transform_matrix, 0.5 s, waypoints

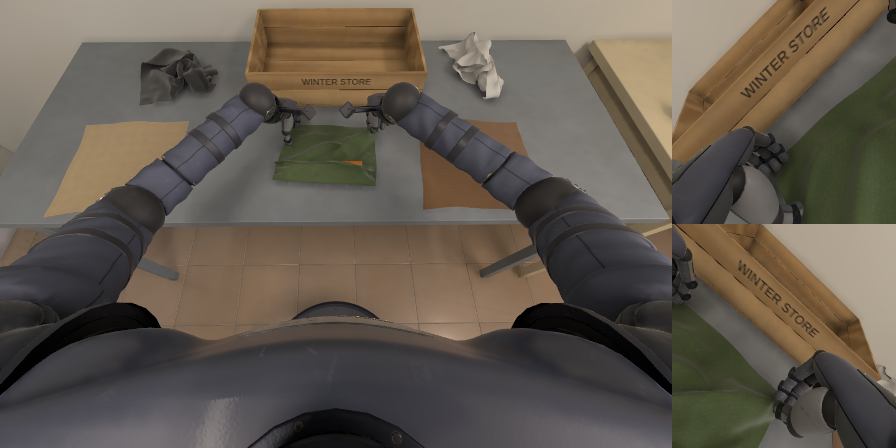R 642 -100 45, 8 0 -100, 99 10 8, 0, tips 16 44 122, 21 55 125, 4 52 124, -13 50 121, -27 52 109. L 657 126 15, 1 0 -100, -98 18 -1, 48, tips 14 -15 124, 21 -79 125, 4 -76 125, -13 -77 121, -28 -79 109. Base. Head 0 66. Camera 108 0 597, 41 0 -91, 0 -100 0
right matrix: -0.096 0.992 0.079 0.642 0.995 0.097 -0.002 -0.100 -0.010 0.078 -0.997 0.045; gripper: 0.000; thumb: 0.016 0.044 0.122; index: 0.021 0.055 0.125; middle: 0.004 0.052 0.124; ring: -0.013 0.050 0.121; little: -0.027 0.052 0.109
left matrix: -0.185 -0.983 0.014 0.657 -0.983 0.185 -0.003 0.126 0.000 -0.014 -1.000 0.015; gripper: 0.048; thumb: 0.014 -0.015 0.124; index: 0.021 -0.079 0.125; middle: 0.004 -0.076 0.125; ring: -0.013 -0.077 0.121; little: -0.028 -0.079 0.109
base: 0.000 0.000 0.000
head: 0.001 1.150

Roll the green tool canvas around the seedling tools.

right matrix: -0.096 0.992 0.077 0.643 0.995 0.097 -0.002 -0.100 -0.010 0.077 -0.997 0.044; thumb: 0.016 0.049 0.120; index: 0.021 0.050 0.123; ring: -0.013 0.051 0.121; little: -0.028 0.052 0.109
left matrix: -0.184 -0.983 0.016 0.661 -0.983 0.184 -0.004 0.126 0.001 -0.017 -1.000 0.012; gripper: 0.038; thumb: 0.016 -0.016 0.124; index: 0.021 -0.071 0.125; middle: 0.004 -0.070 0.125; ring: -0.013 -0.070 0.121; little: -0.028 -0.073 0.109
